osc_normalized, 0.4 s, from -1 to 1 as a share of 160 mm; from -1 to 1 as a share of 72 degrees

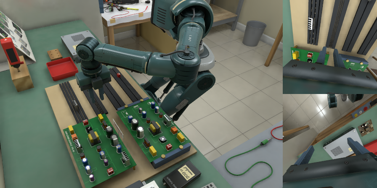R 400 -229 207, 0 0 -100, 0 100 0, 110. L 441 396 92, 0 0 -100, -93 -36 0, 24. Base. Camera 372 1035 656, -12 -74 -66, -99 15 0

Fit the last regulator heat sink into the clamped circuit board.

[0.000, 0.000, 0.000, 0.000, 0.000, 0.000, -1.00, 0.487, -0.162, -0.071, 0.000, 0.000, 0.000, 0.56, 0.000, 0.000, 0.000]
